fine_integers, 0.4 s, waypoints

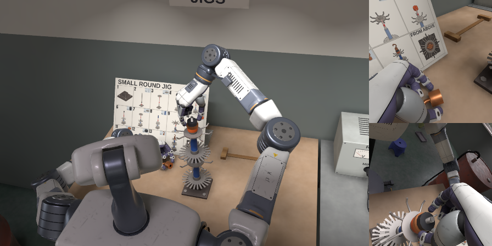R 518 4 336, 0 0 -100, -68 73 0, 24, tips 15 20 124, 15 73 126, 6 43 74, -10 40 66, -21 39 59. L 600 152 19, -24 -52 -82, -90 43 -1, 20, tips 15 -22 124, 16 -72 126, 6 -43 74, -10 -40 66, -21 -39 60. Base. Camera -361 -301 1075, 73 27 -63, 29 -95 -8
51778,377,33579,-11438,29247,43,2351,1500,1987,12444,1462,7338,12558,641,4338,7370,-971,4030,6608,-2097,3901,5950,59974,15198,1881,13865,-21966,4404,2025,1507,-2222,12437,1554,-7153,12570,638,-4342,7419,-959,-4029,6622,-2138,-3919,5994,0,0,0

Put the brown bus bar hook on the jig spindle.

51788,405,33522,-11367,29273,37,1631,1500,2487,12444,1462,6738,12558,635,4356,7361,-979,4004,6580,-2162,3873,5966,59973,15196,1883,13866,-21965,4404,2007,1527,-2230,12471,1548,-7154,12571,635,-4350,7438,-960,-4031,6630,-2123,-3920,6004,1,-23,1
